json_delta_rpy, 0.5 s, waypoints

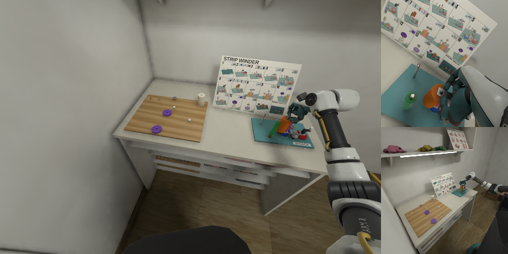R 545 -559 115, 5 13 -99, 95 -31 1, 6, tips 16 32 107, 18 60 108, 6 45 62, -11 43 56, -22 42 51. Base. Head -8 43. Camera 101 -17 598, 68 -10 -72, -14 -99 0

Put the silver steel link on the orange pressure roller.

{"arm": {"position": {"x": 0.1, "y": -0.2, "z": -0.2}, "grip": 0.14, "thumb": {"thumb_x": -0.4, "thumb_y": -6.3, "thumb_z": 0.6}, "index": {"index_x": -0.9, "index_y": 6.1, "index_z": -0.4}, "middle": {"middle_x": 0.0, "middle_y": -0.7, "middle_z": 0.8}, "ring": {"ring_x": -0.1, "ring_y": -0.4, "ring_z": 0.9}, "little": {"little_x": 0.4, "little_y": 0.0, "little_z": 0.0}}}
